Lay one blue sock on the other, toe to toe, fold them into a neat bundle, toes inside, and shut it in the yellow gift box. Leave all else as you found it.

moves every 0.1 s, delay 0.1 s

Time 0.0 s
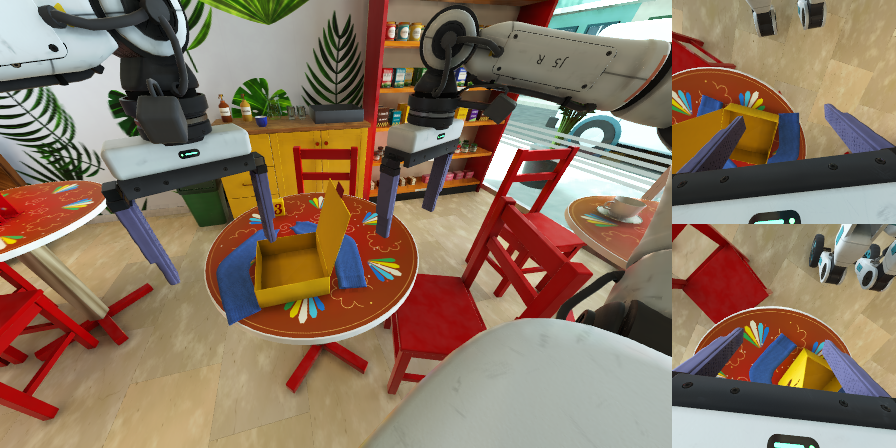C536 R535564339500600500421500438128e603511311 L460561311500600500422500438128e423506246 E462536

hold
E510503
E534511
E567522
E599533
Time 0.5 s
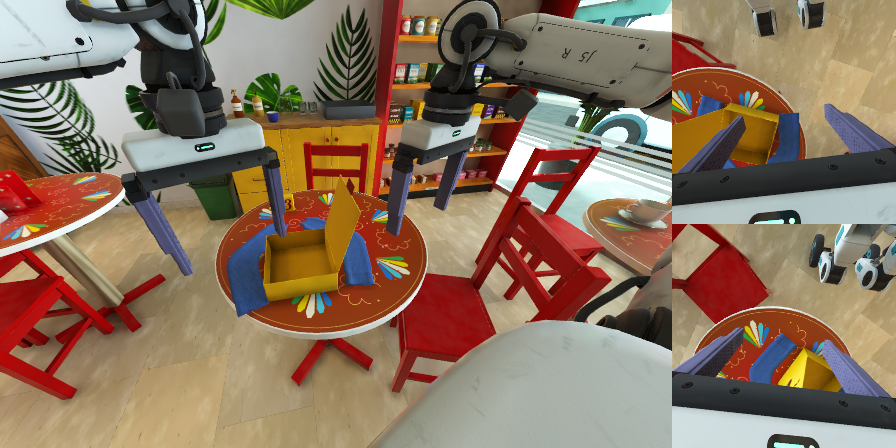C538 R548563334500600500415500448128e612510298 L470560315500600500415500448128e426505256 E469538

E621540
E627542
E616539
E589530
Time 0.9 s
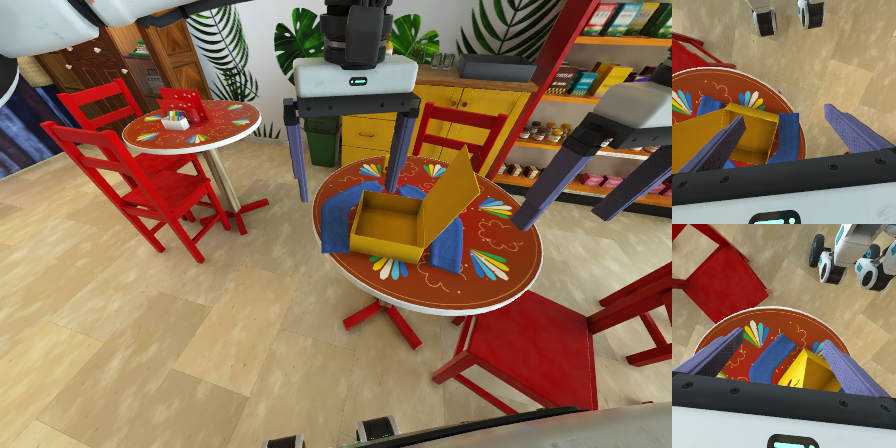C548 R595559298500600500400500497128e633507235 L518556321500600500400500497128e450501291 E499548

E554518
hold
hold
hold
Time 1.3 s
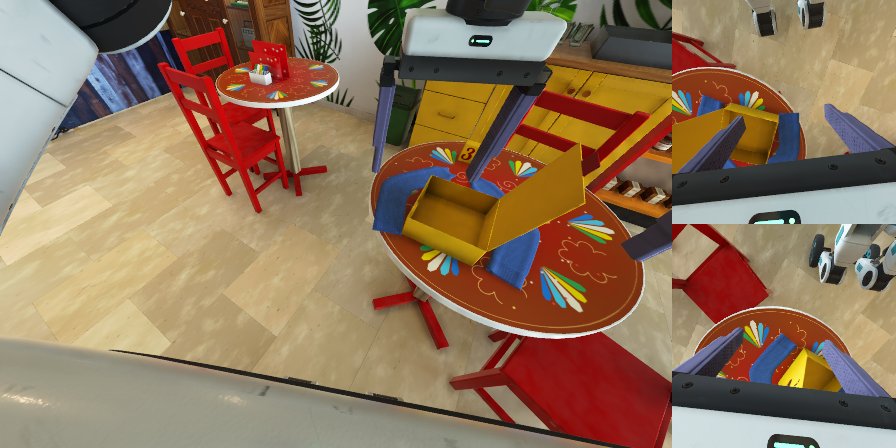C551 R606558281500600500401500516128e632505212 L534555317500600500401500516128e462500301 E509552

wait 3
B500500501
B500500509
B500500523
R499500501 B500500538
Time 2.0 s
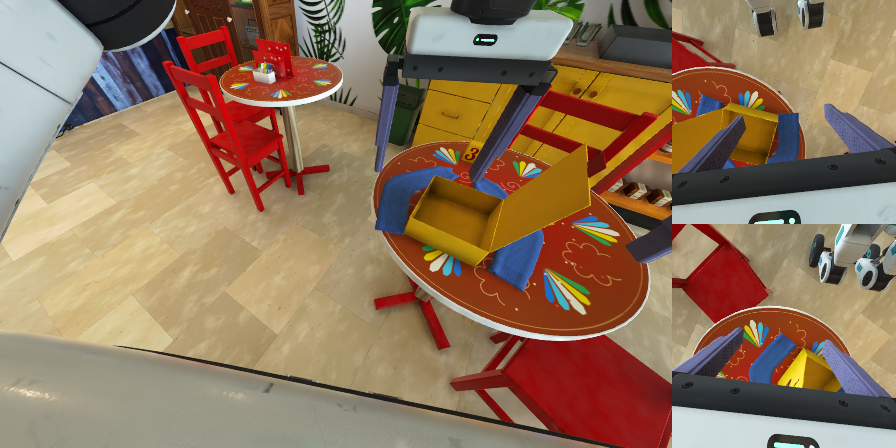C552 R606558280500600500401500516128e631505212 L535555317500600500401500516128e462500301 E509552

L499500501 B500500551
B500500561
L499500500 B500500568
R499500501 L499500500 B500500571
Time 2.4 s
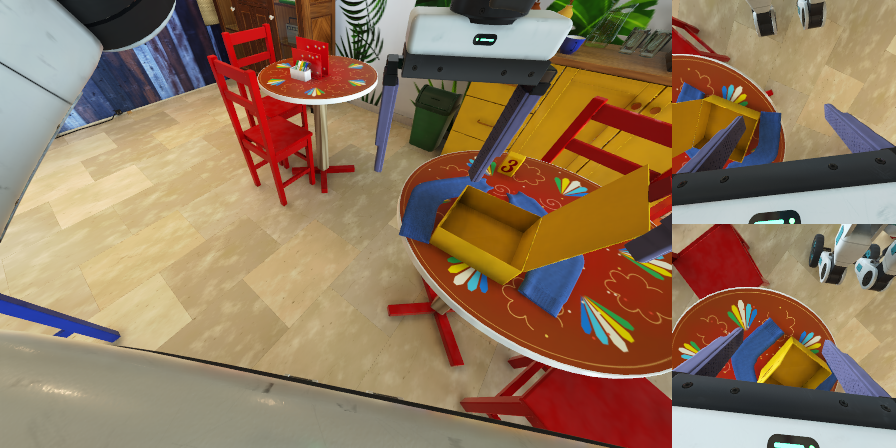C552 R606558281500600500401500516128e631505212 L535555317500600500401500516128e462500301 E509552

B500500571
B500500567
B500500559
B500500548
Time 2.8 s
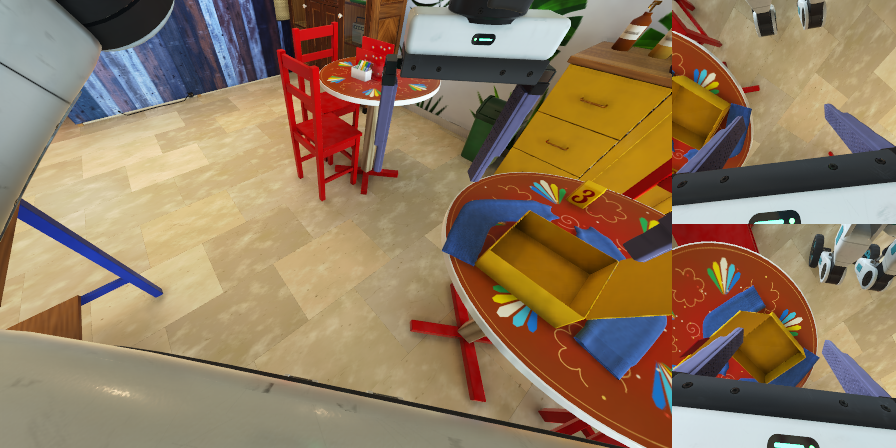C552 R606558281500600500401500516128e631505214 L534555317500600500401500516128e460500300 E509552

R501500499 B500500535
B500500521
R501500499 L501500499 B501500507
R501500499 B506500500
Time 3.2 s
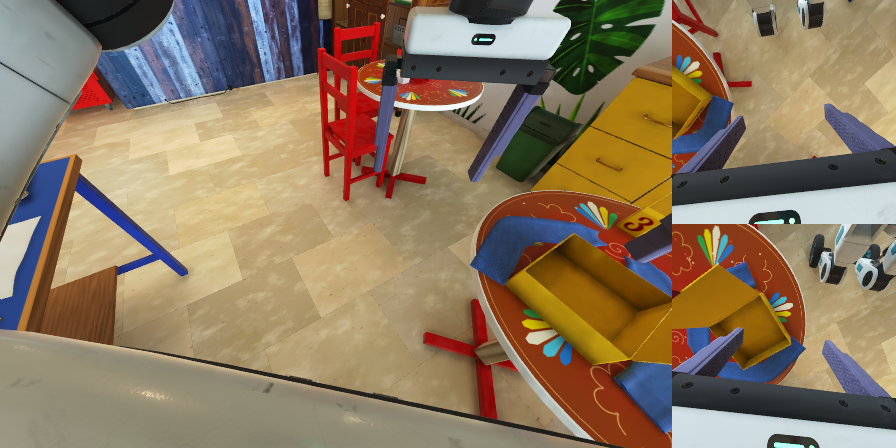C552 R606558281500600500401500516128e632505212 L534555317500600500401500516128e462500301 E509552

L501500500 B514500499
B523500500
L500501502 B531500500
B538500500
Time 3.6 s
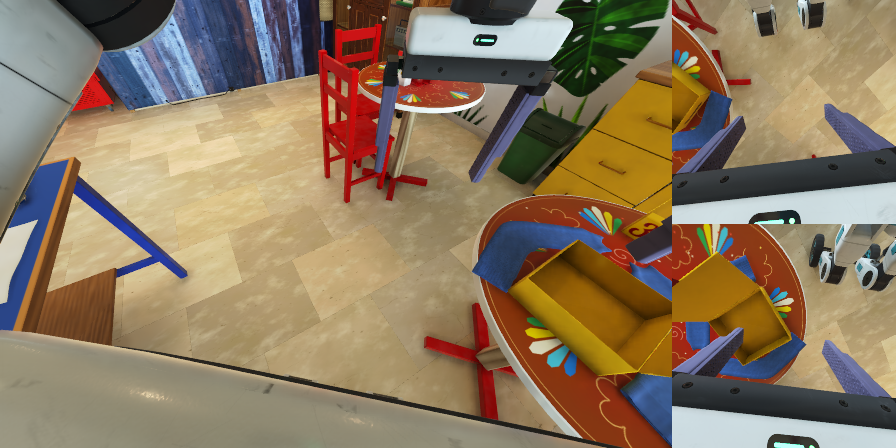C551 R606558281500600500401500516128e632505213 L535555317500600500401500516128e463500303 E509552

B544500500
B550500500
B556500500
B561500500
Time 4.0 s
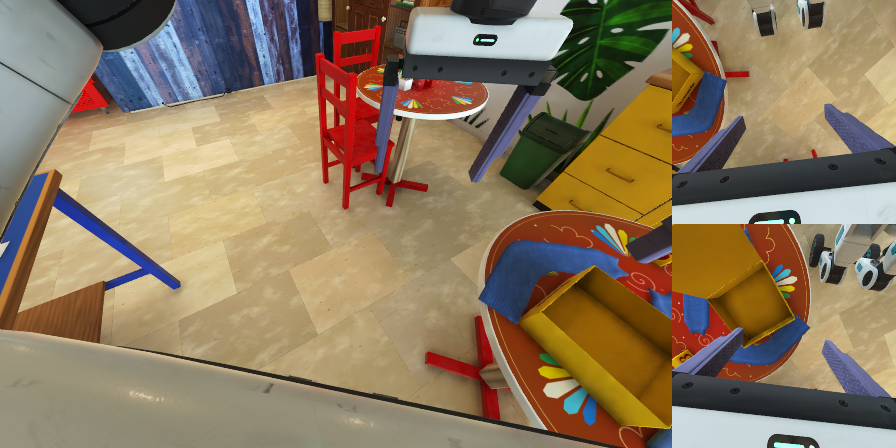C551 R606558281500600500401500516128e632505212 L535555317500600500401500516128e462500301 E509552

B565500500
B568500500
B570500500
B570500500
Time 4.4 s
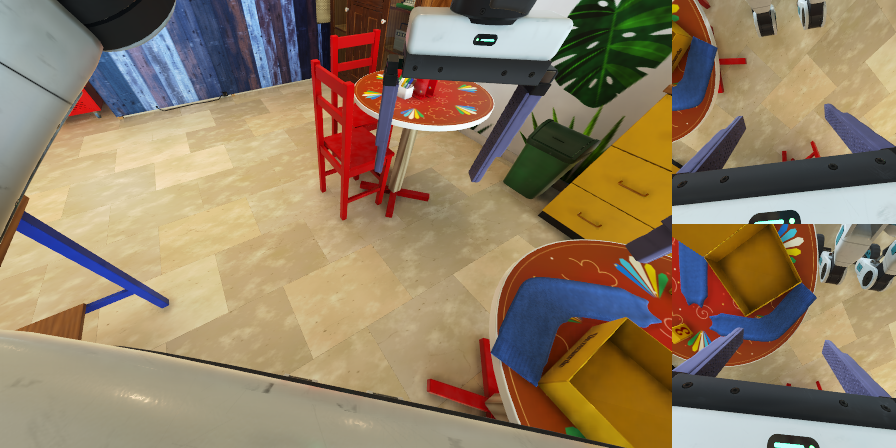C552 R606558281500600500401500516128e632505215 L535555317500600500401500516128e463500305 E509552

B570500500
B570500500
B568500500
B565500500
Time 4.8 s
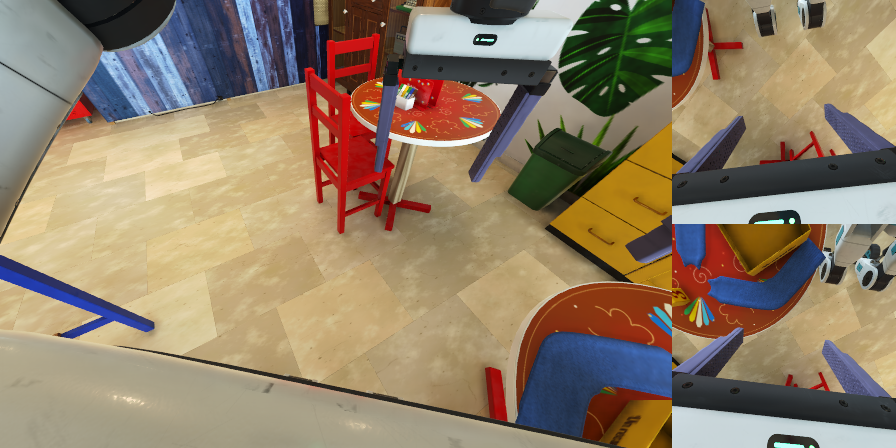C552 R606558281500600500401500516128e632505211 L535555317500600500401500516128e462500301 E509552

B561500500
B556500500
B551500500
B545500500
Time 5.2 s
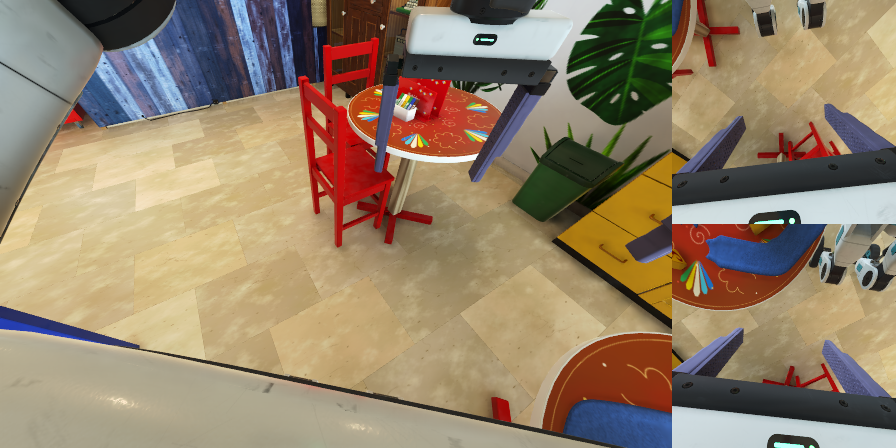C552 R606558280500600500401500516128e632505214 L535555317500600500401500516128e463500303 E509552

B538500500
B530500500
B522500500
B515500500
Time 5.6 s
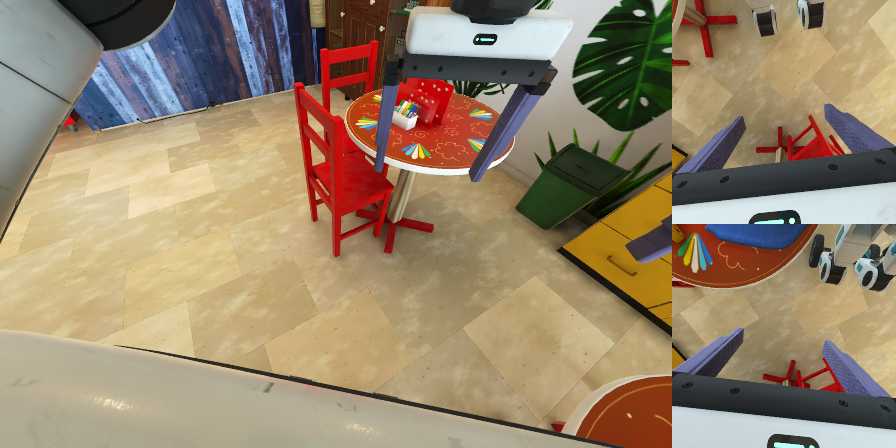C552 R606558280500600500401500516128e632505212 L535555317500600500401500516128e462500302 E509552

hold
B501500498
B500500493
B500500488
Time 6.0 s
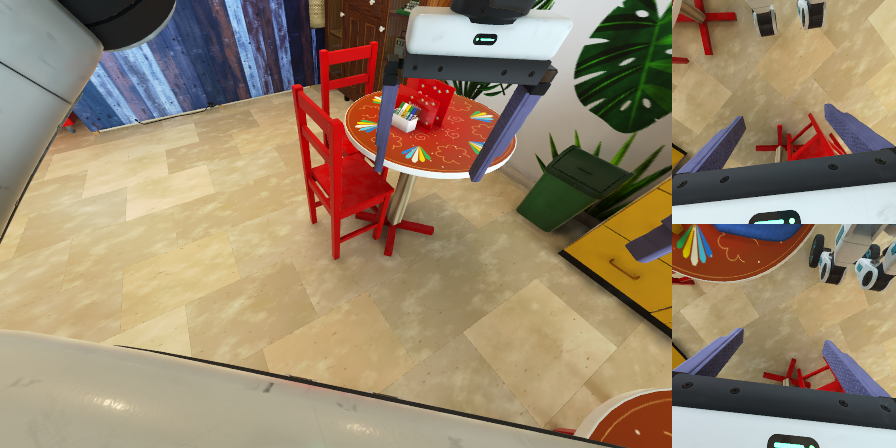C552 R606558281500600500401500516128e632505211 L535555317500600500401500516128e463500301 E509552

B500500482
B500500476
R500500499 B501500470
L501500500 B501500465
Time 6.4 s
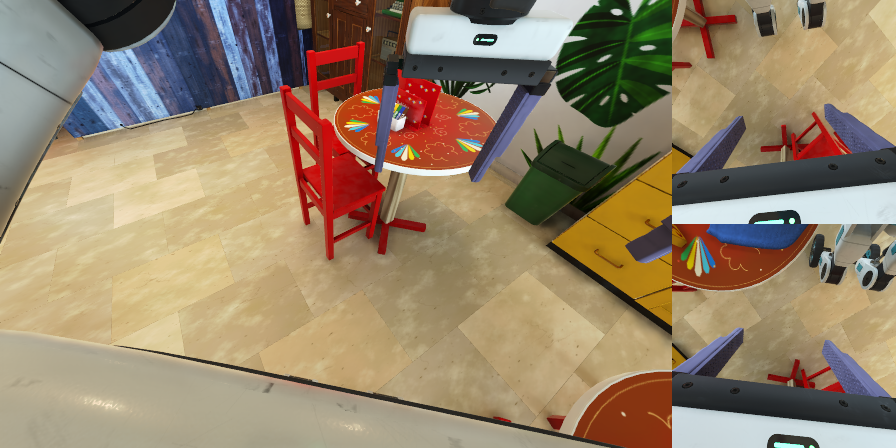C552 R606558280500600500401500516128e632505211 L535555317500600500401500516128e462500301 E509552

B500500461
R501500499 B500500456
B500500451
B500500446
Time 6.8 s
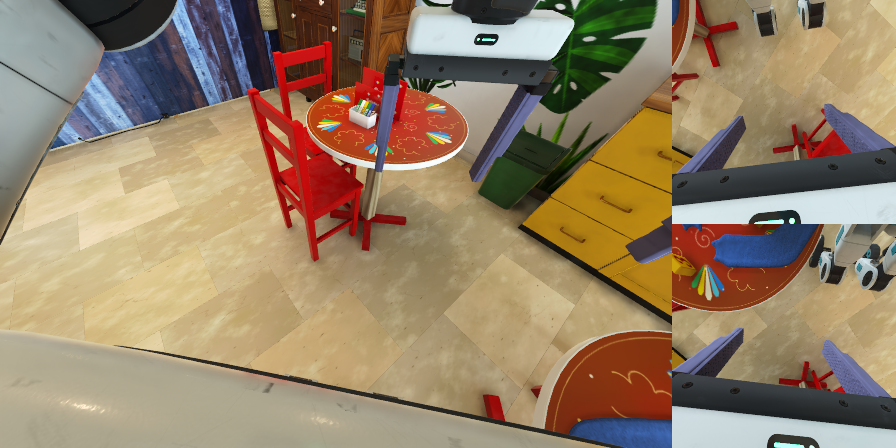C552 R606558280500600500401500516128e632506211 L535555317500600500401500516128e463500301 E509552

B500500441
L501500499 B500500437
B500500434
B500500431
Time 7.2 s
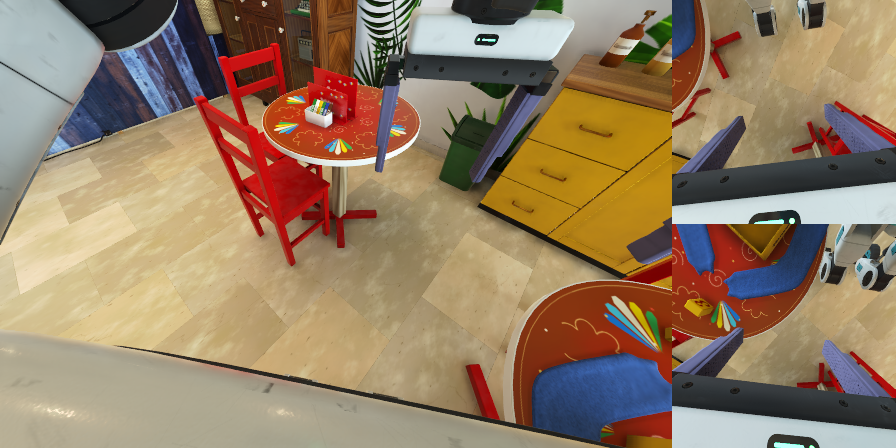C552 R606558280500600500401500516128e632506208 L535555317500600500401500516128e465500302 E509552

R500500499 B500500427
B500500424
B500500422
B500500420
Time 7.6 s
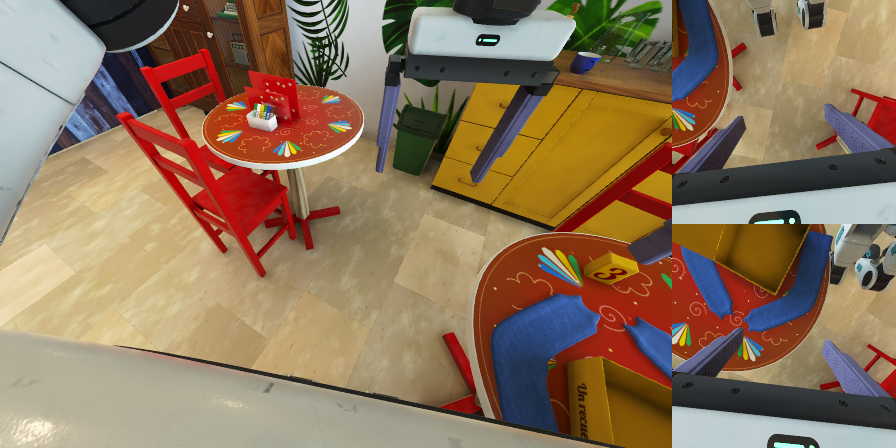C552 R606558280500600500401500516128e632506211 L535555317500600500401500516128e463500301 E509552

B500500418
B500500416
B500500415
B500500414
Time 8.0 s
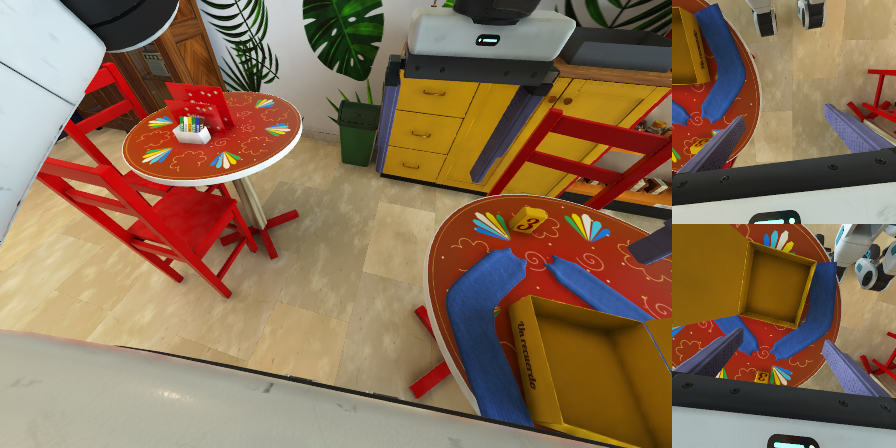C552 R606558280500600500401500516128e632506207 L535555317500600500401500516128e466500302 E509552

B500500414
B500500414
B500500415
B500500416
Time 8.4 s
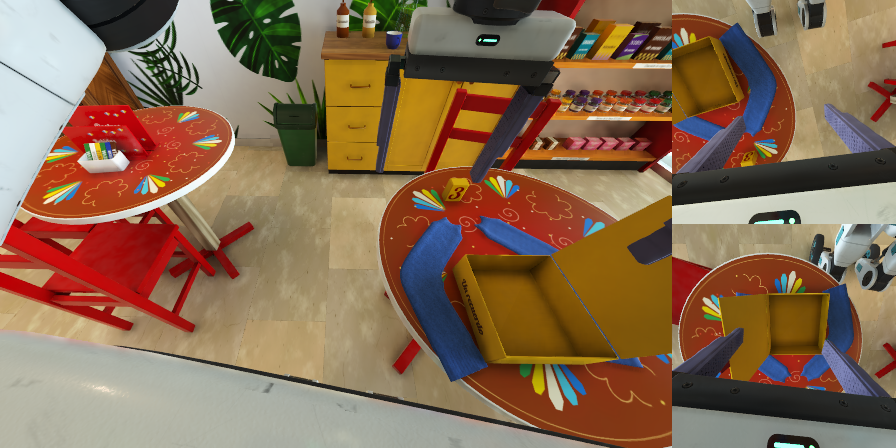C552 R606558280500600500401500516128e632506207 L535555317500600500401500516128e466500302 E509552

B500500417
B500500418
B500500420
B500500423
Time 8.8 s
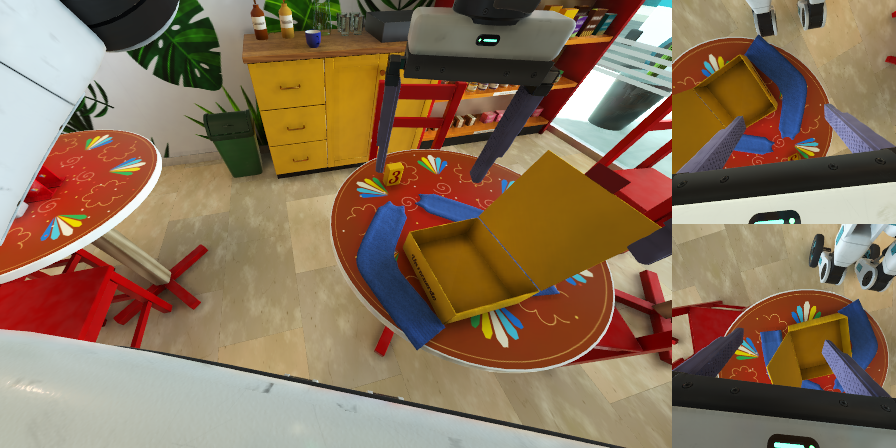C552 R606558280500600500401500516128e632506211 L535555317500600500401500516128e463500301 E509552

B500500425
B500500428
B500500431
B500500435
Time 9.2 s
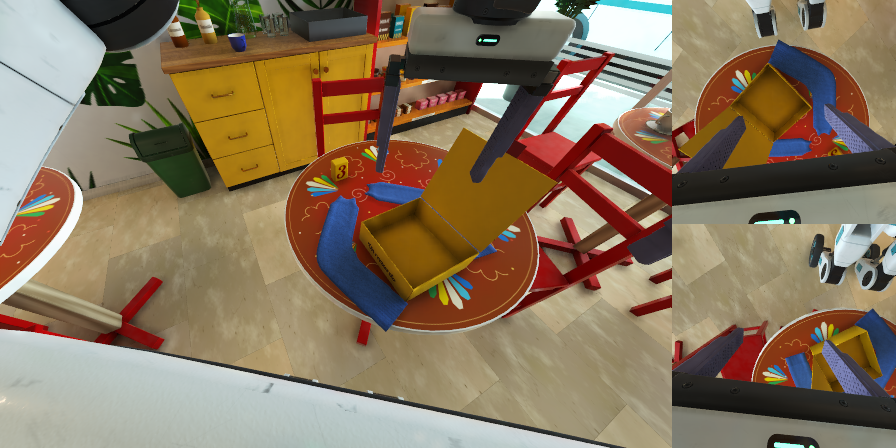C552 R606558280500600500401500516128e632506211 L535555317500600500401500516128e463500301 E509552

B500500439
B500500443
B500500448
B500500452
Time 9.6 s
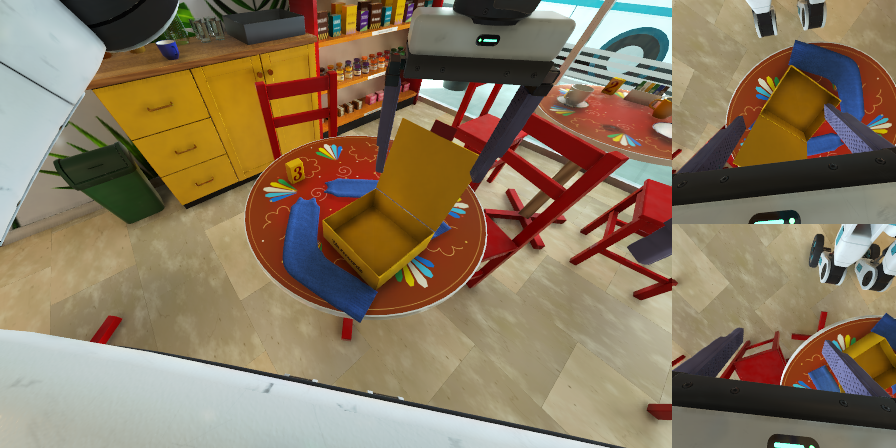C552 R606558280500600500401500516128e632506208 L535555317500600500401500516128e464500301 E509552

B500500457
R500500501 L499500501 B500500462
B500500467
B500500472
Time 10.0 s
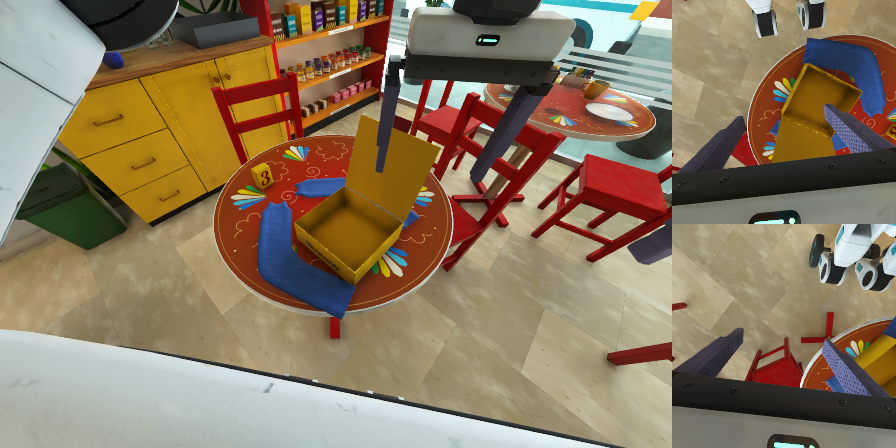C552 R606558280500600500401500516128e632506210 L535555317500600500401500516128e464500301 E509552

R499500500 B500500478
B500500484
R499499501 L499500500 B500500489
hold
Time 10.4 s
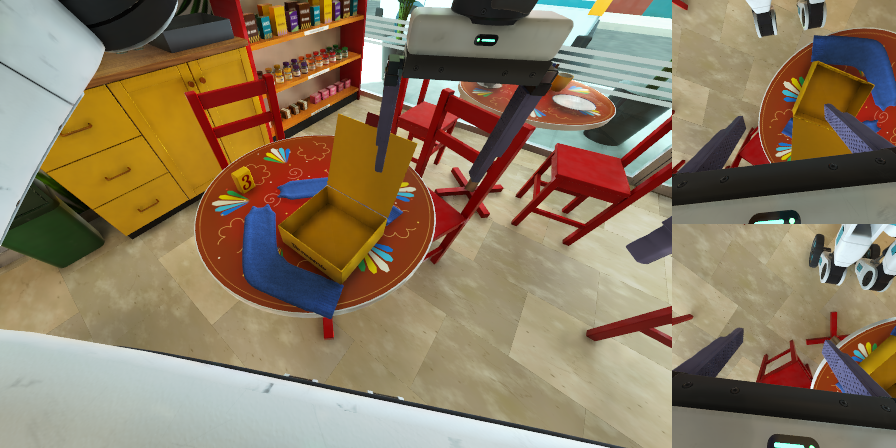C552 R606558280500600500401500516128e632506211 L535555317500600500401500516128e462500301 E509552

hold
hold
hold
hold
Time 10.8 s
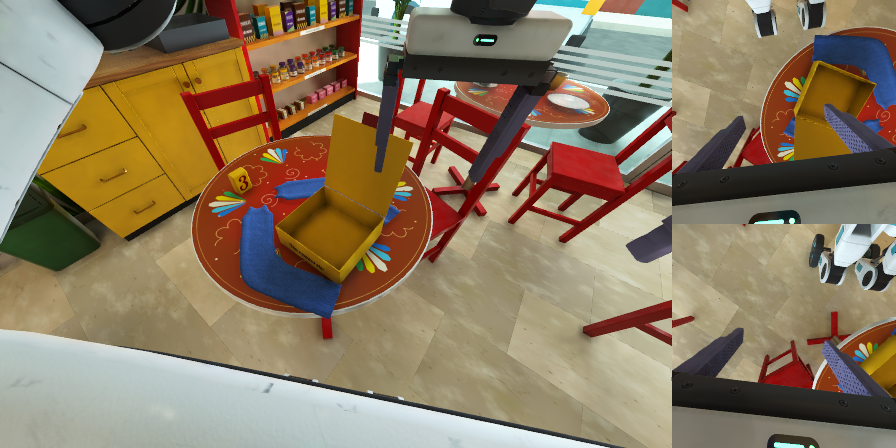C552 R606558280500600500401500516128e632505211 L535555317500600500401500516128e462500301 E509552

R491497508506499508500 L494504505500497500496
R481493518513498517500 L487509510500493500487
R472490526519499527500 L478515518500487500500
R466487530522501536500 L470520524500483500479
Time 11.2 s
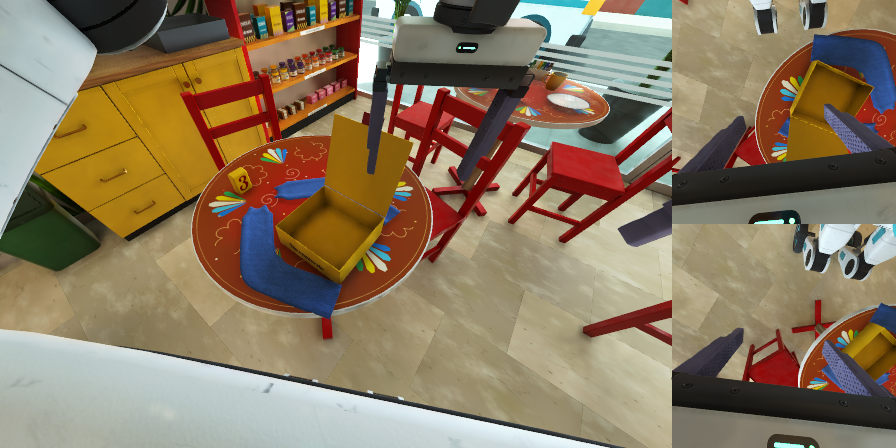C552 R599555287477596517404474513128e635517209 L529558321500600500400500505115e457502303 E509552

R467485529521504541500 L467522527500481500500
R470485527518506543500 L466523528500480500491
R473487524512508545500e490582500 L466523528500480500500
R477489522505510546500e483571498 L465524528500480501490
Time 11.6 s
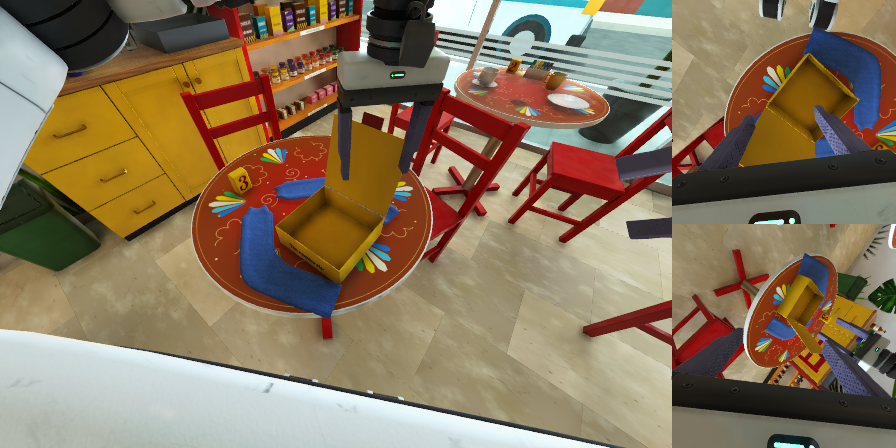C552 R587549298433562540434425505128e637544208 L516567332501600500402501479096e447505306 E509552

R481492522498510545500 L466523527500481501500
R483494522493509545500 L466523527500481500491
R486497522489508545500 L466522528500480500500
R488499522485507544500 L465523528500480500490
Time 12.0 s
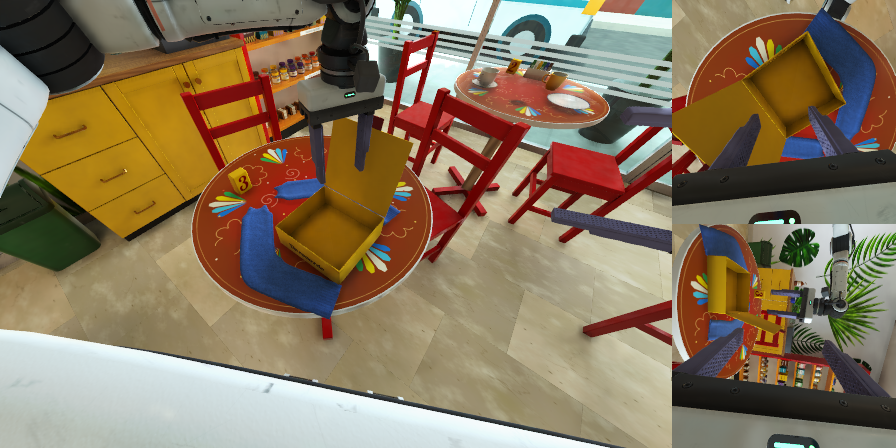C552 R578546307414510551498401516128e628571207 L501577344500600500412500452077e436510308 E509552

R490502522481505543500 L466523528501480500500e482508500
R490504522479503542500 L465523527500481500491
R491507523478502541500e478524496 L466522528500481500500
R492509524477501540500 L466523528500480500490
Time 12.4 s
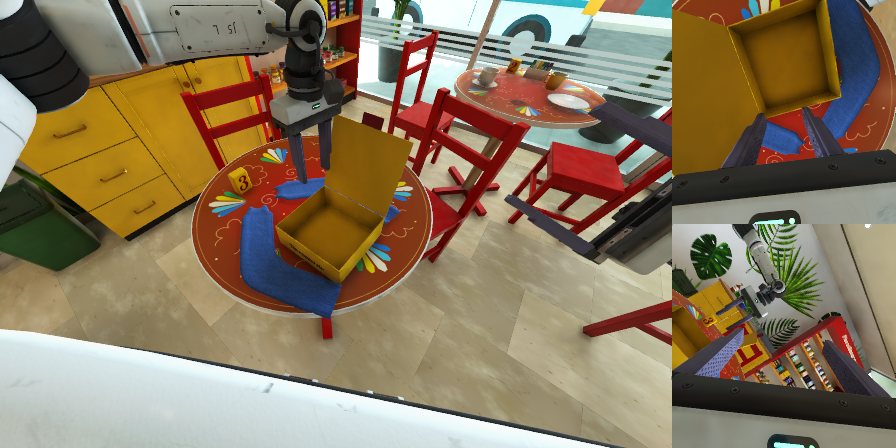C552 R574547317424472559557429540128e617587206 L486587356500600499431500428058e428515309 E509552

R494512525475499539500 L466523528501480500500
R493514525474498539494 L466523527501481501493
R493516526474497538500 L469524525500482501500
R493519526474496538481 L473526522500484500500
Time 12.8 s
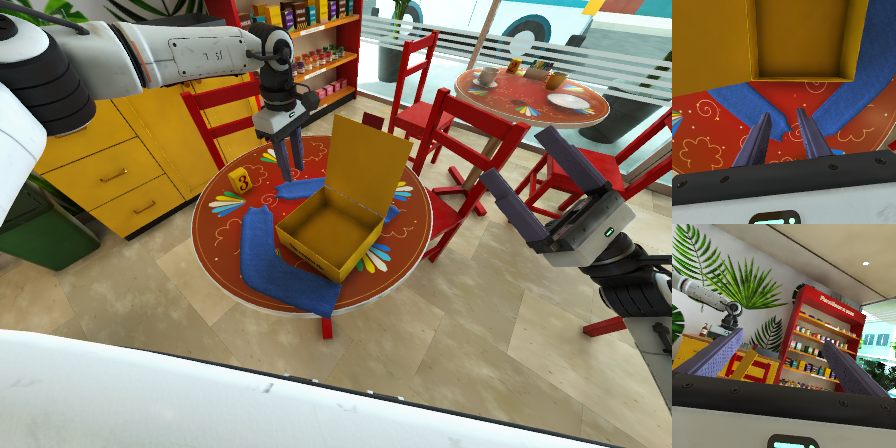C552 R571552328445458572581492558128e609595206 L472597368500600500455500411041e425521310 E509552

R492521527473496538500 L482531515501490500500
R491523527472496537486 L491533508501495500500
R490527527471496536500 L497527503
R489530527470496536486 L500519501
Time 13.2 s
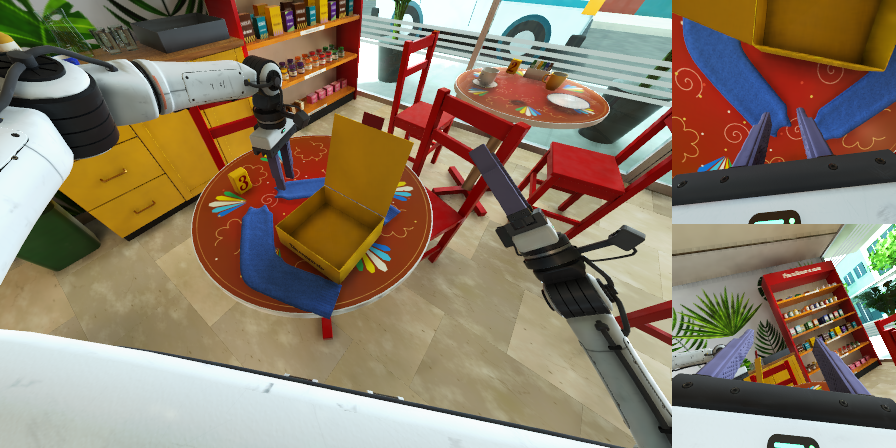C552 R567562340463464586562559552096e605598208 L465611373500600499467500405041e425529311 E509552

R488532527468496534500 L500510500
R487535527466497533487
R485538526464498531500e514488532
R483541523463499528487e512486537
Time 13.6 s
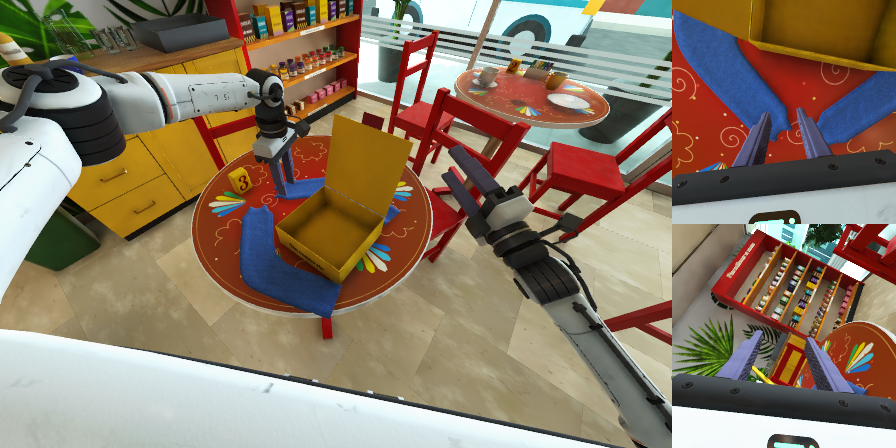C552 R561576352470492595518597514069e608596217 L465614373500600500467500406041e425532311 E509552

R482543520460500525500e511482542
R482544516458500522487e507480547
R479543510456499518500e501479552
R477542503454498514486e493480556
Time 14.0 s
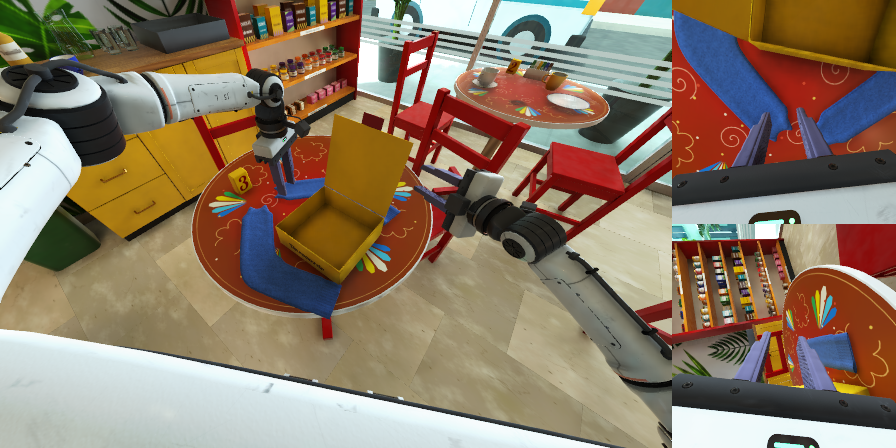C552 R552597360464543583480583449043e611588241 L465614373500600500467500406041e425532311 E509552

R476538496453497510500
R475532489454496507500
R477524484458495505500
R480518482463495503500
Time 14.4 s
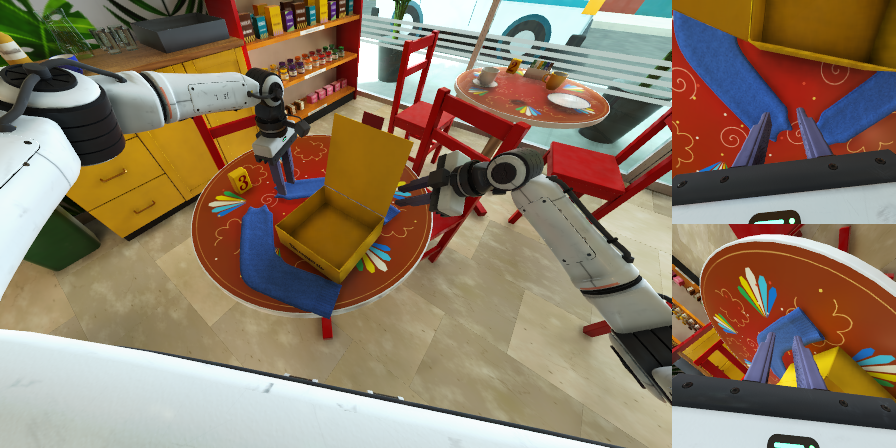C552 R543610358454577544476537410029e605581259 L465614373500600500467500406041e425531311 E509552

R486512484472496502500
R491507488481498501500
R496504493490499500500
hold
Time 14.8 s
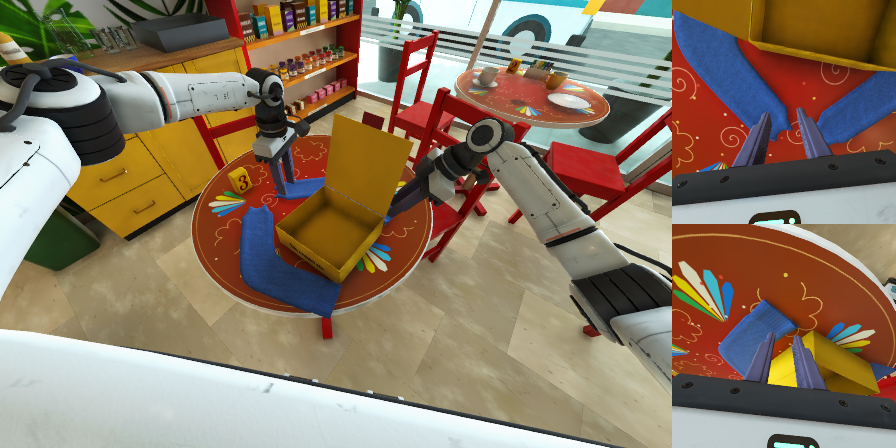C552 R537615352450586510481500402029e593572275 L465614373500600500467500406041e425531311 E509552

hold
R498503501500499499500 L500506499
R495506503 L500513499500501500500
R489510505500498500500 L500520499
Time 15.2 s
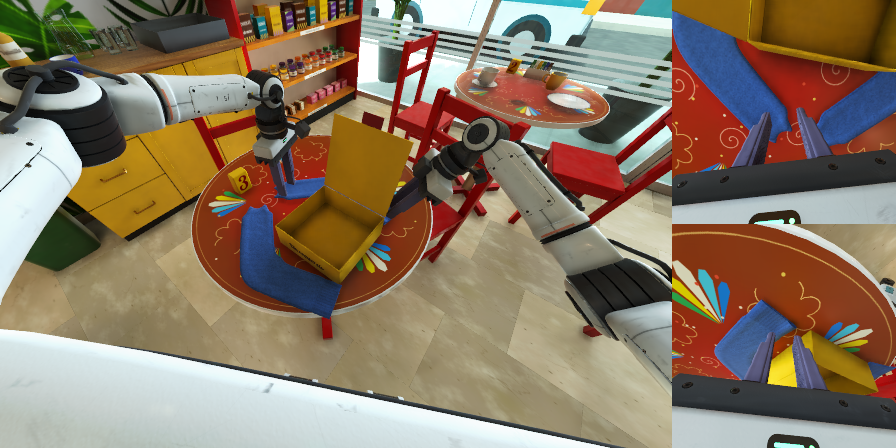C552 R536616352451587509482500402029e592572276 L465617373500600500467500406041e425533311 E509552

R487514506500497500500 L500523499500501500500
R486515505 L499520499
R487514503501499499500 L500514500
R490512500 L500508500
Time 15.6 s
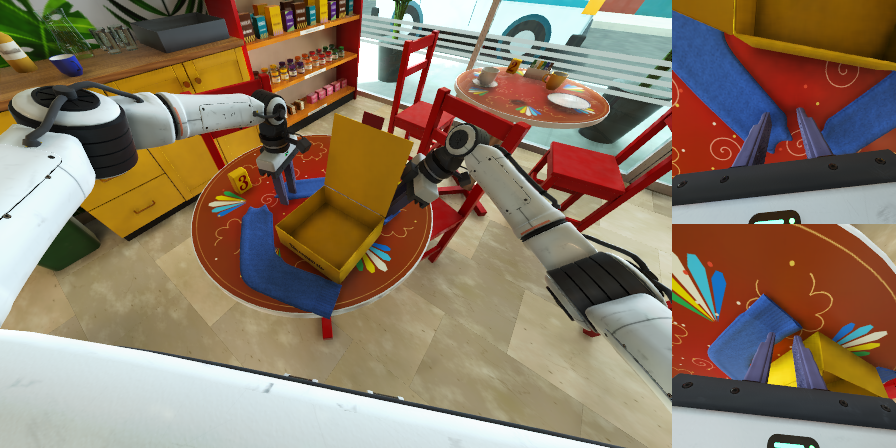C552 R530622354451587508485500401029e587573278 L465625373500600500466500406041e426537311 E509552

R494510500 L500505500
R497507500 L500503499
R499505500
R500504500 L500503500
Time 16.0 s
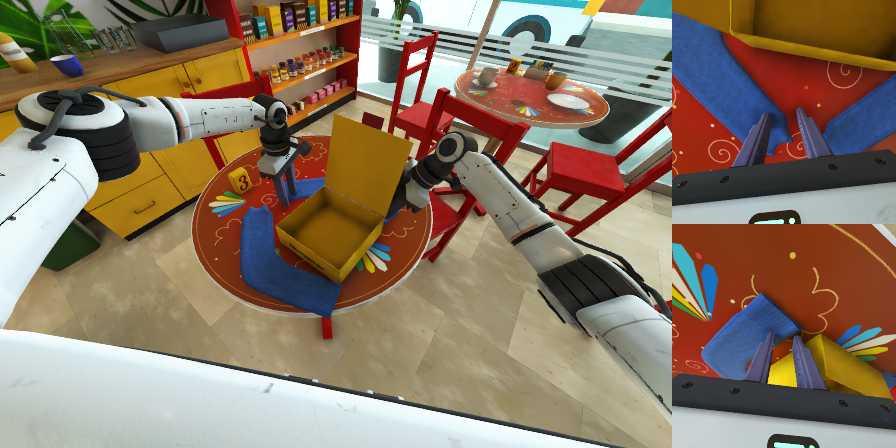C551 R528624354451587508485501401029e585574278 L465626373500600501466501406041e426538311 E509552

R500504500499500500500
hold
hold
R500504500499500500490 L500504500499500501485
R500504500499500500490 L500504501499500501472
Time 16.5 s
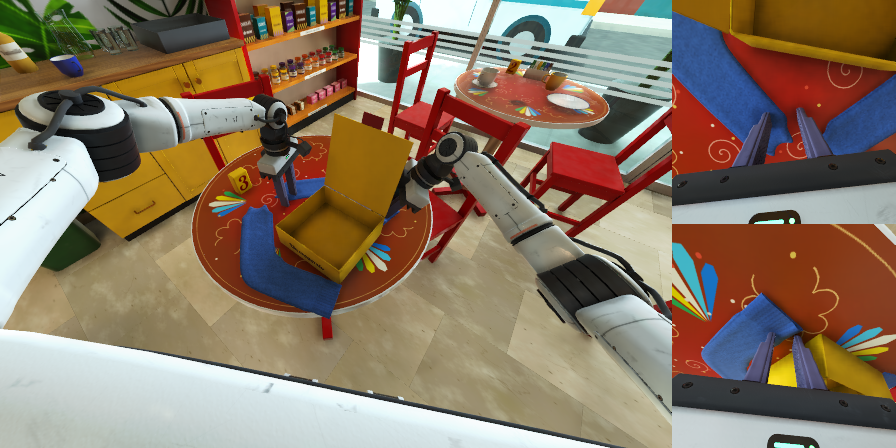C551 R528624354451587508485501401029e585574278 L465626373500600501466501406041e427538312 E509552

R500504500499500500490
R500505499499500500490 L500504501499500500460
R500504499499500500491 L500504500
R500504499499500500491 L500504500
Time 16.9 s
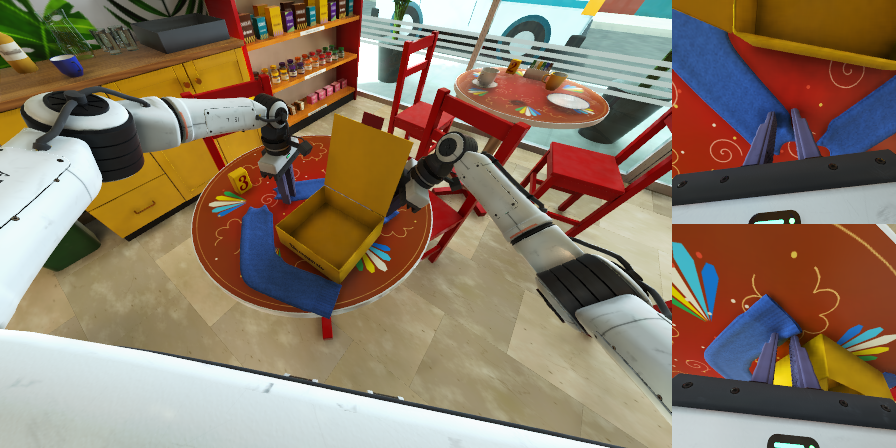C551 R528624354451587508485501401019e585574278 L465626374500600501466500406014e427538312 E509552

R500505499499500500492
R501505499499500499495 L500504500
R501505499499500499495 L500504500500500500500
R500505499499500500495
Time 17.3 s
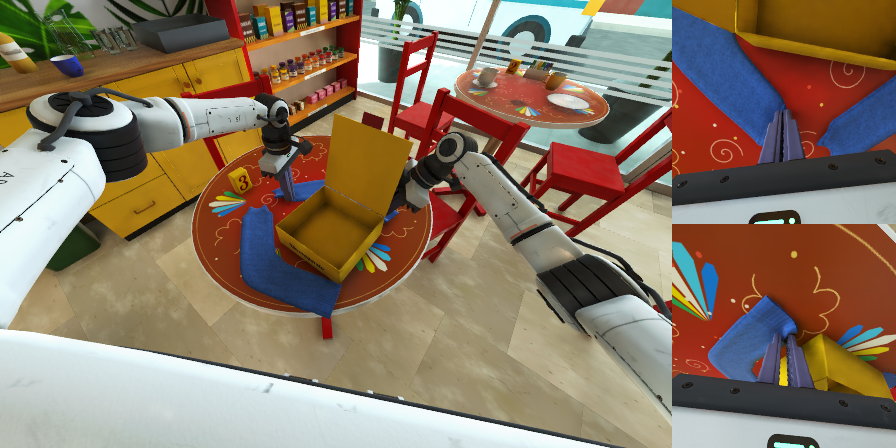C551 R528624355451587508485501401010e585574278 L465626374500600500466500406001e428538312 E509552

hold
hold
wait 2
R502500501 L501500502
R504495504 L503495504499499500500
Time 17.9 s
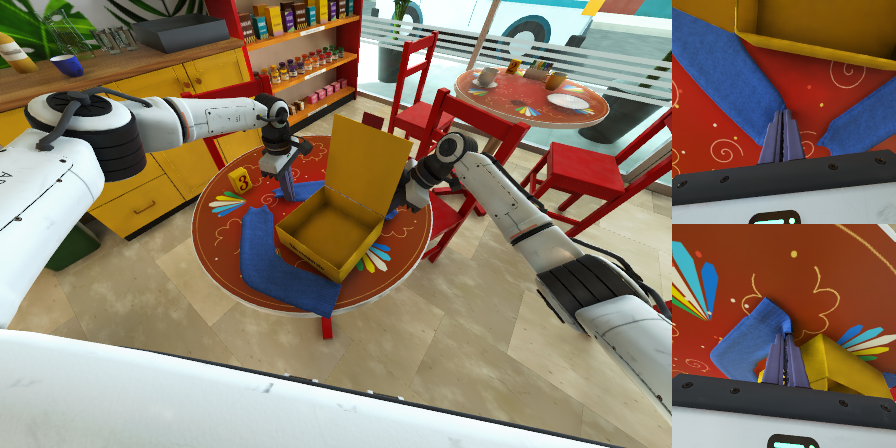C551 R528624354450586508485501401003e585574278 L465626374500600500466500406001e428538312 E509552

R506485509499501499500 L506485509501498499500
R508475513499502499500 L509475513503498499500
R510469516499502500500 L510469517506499498500
R511466518500503500500 L511467519507500498500
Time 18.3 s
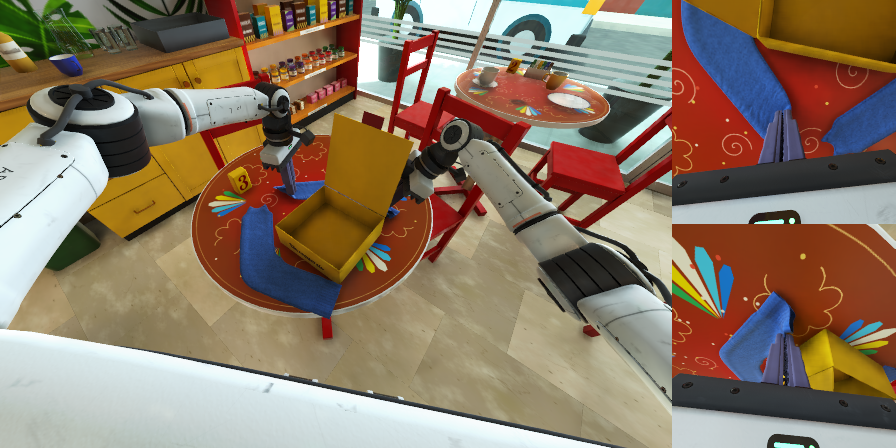C552 R531617359452587508483499401003e584567282 L468618378501600503468503405001e431534312 E509552

R511464519501503500500 L512464519508500497500
R511463519502504499500 L512463519509501497500e502479500
R510462518505505498500 L511462519509501497500
R509460516507505498500 L511460518509501497500
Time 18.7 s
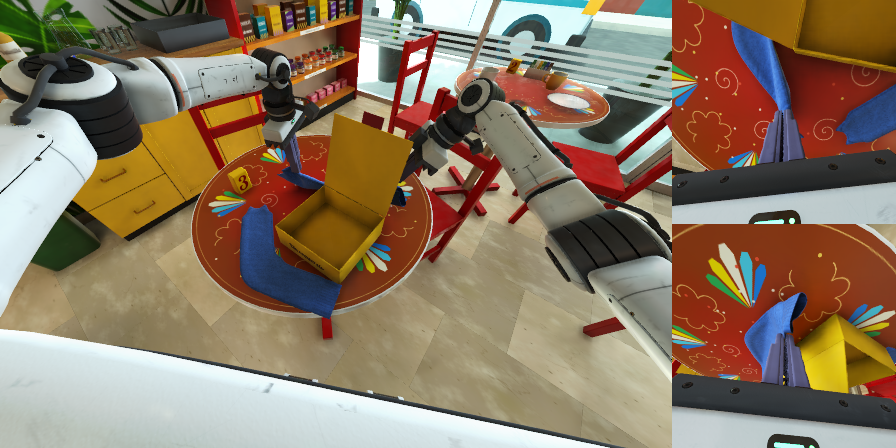C552 R535603366452587511479501402003e583559286 L472604385505599514468515406001e431528312 E509552

R509458514509505497500 L510458517510501496500
R508456513511506496500 L508456516511501496500
R506455512513506496500 L507455515512502495500
R505457511513506497500 L508456515511502496500
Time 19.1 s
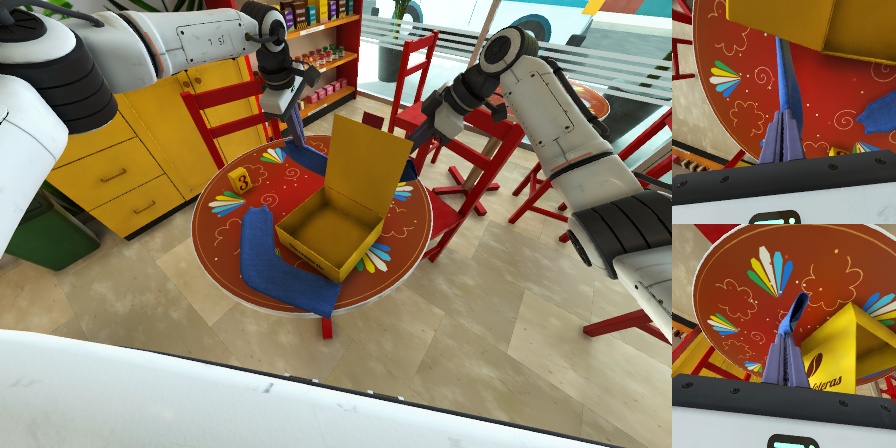C552 R539585372457587526472515405003e586553287 L476586393510595528468530410001e430520310 E509552

R504467509510505498500e509490499 L506467512508501497500
R503478506506503498500 L504478508506501498500
R502490503503501499500 L501490504
L500497501
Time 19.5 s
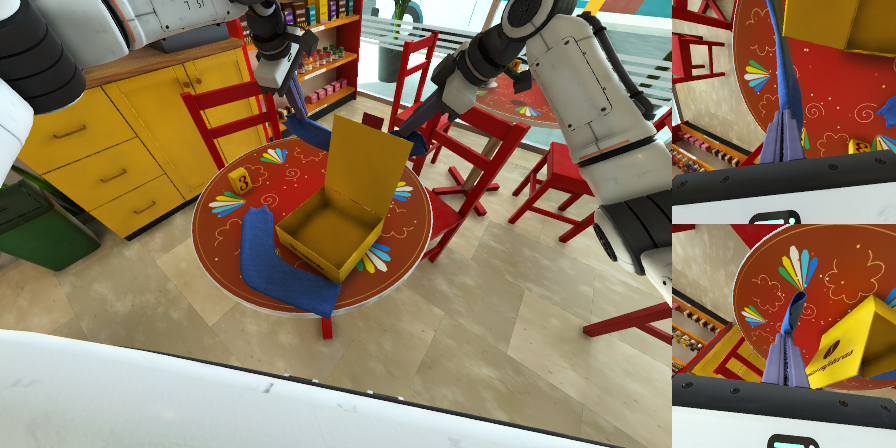C552 R541570376463583542466530411003e590549286 L479572398515590540467543416001e427515309 E509552

hold
hold
hold
hold
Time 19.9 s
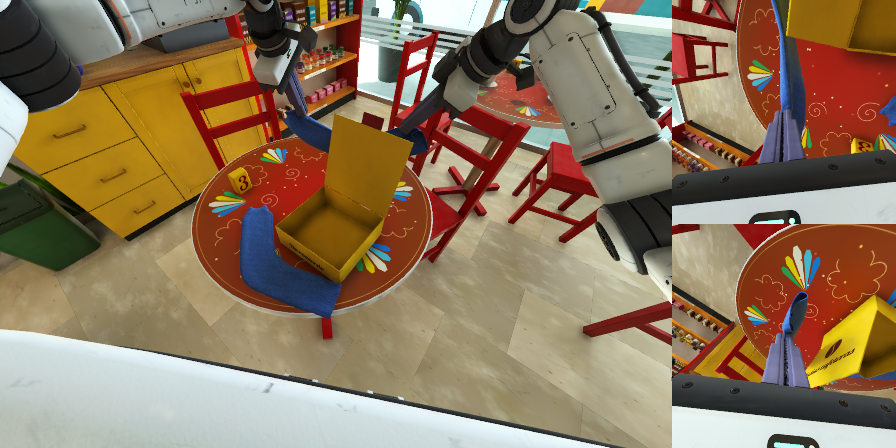C552 R541569376463583542466531411003e590549286 L479571398516590540467543416001e427514308 E509552

R500500500
hold
hold
hold
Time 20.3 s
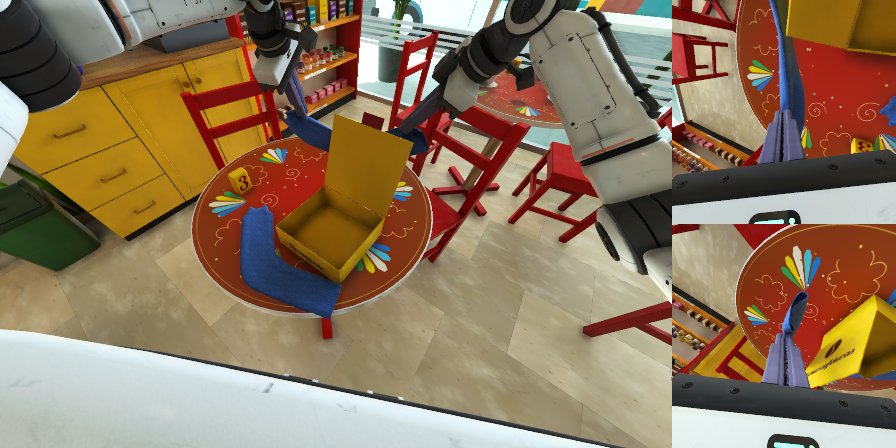C552 R541569376463583542466530411003e590549286 L479571398515590540467543416001e427514308 E509552

hold
hold
hold
hold
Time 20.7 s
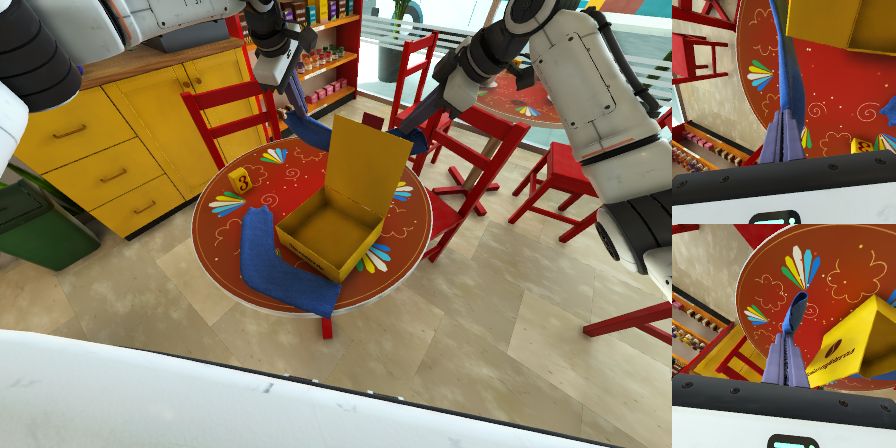C552 R541569376463583542466530411003e590549286 L479571398515590540467543416001e427514308 E509552

R500491500501501499500 L500491501502500499500
R499480499503501498500 L500480502504501498500
R498464498505502498500 L499463503506502497500
R498452499507503497500 L500452503508502497500
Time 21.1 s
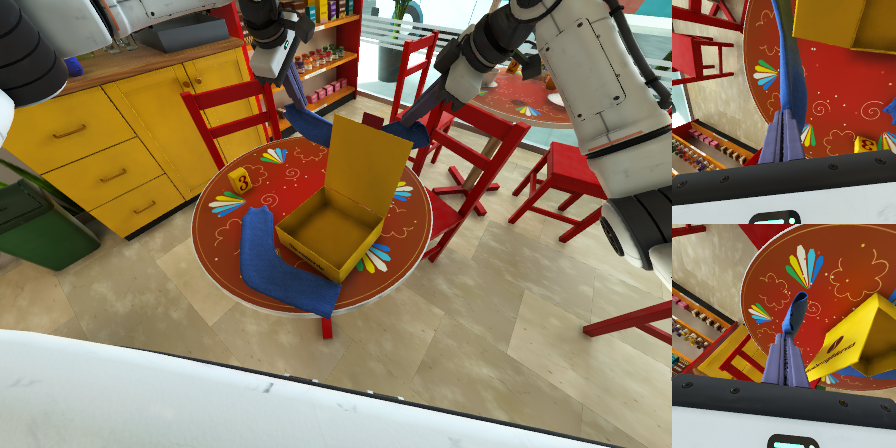C552 R541561376466582546465535413003e590546286 L479562399518587545467549419001e424511307 E509552

R497445499508503497500 L500445504510502496500
R497444498508502496500 L500444504510503496500
R497444498508502496500 L499444505510503495500
R497444498508503497500 L499445504510503495500
